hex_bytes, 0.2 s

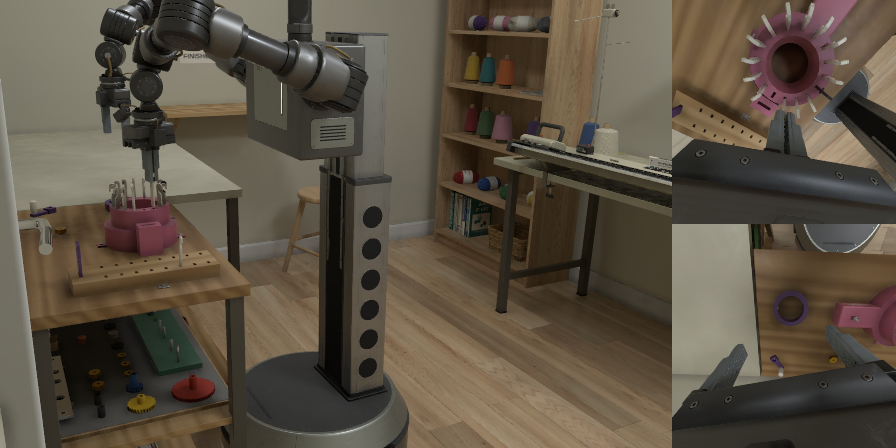R -604 311 1896, 0 100 0, 66 0 -75, 110. L -423 357 1557, 0 100 0, 66 0 75, 3. Base. Camera 531, 0 29 96, 100 -2 0

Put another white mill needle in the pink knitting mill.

800800800800800800000800800893800800800FFE800800800
